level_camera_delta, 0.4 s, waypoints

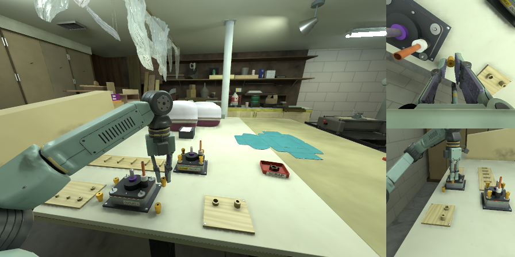R -103 278 377, 0 100 0, 92 0 39, 18. Base. Camera 377, 0 28 96, 100 0 0

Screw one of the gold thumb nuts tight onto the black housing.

R486484511499449501494 B500500500
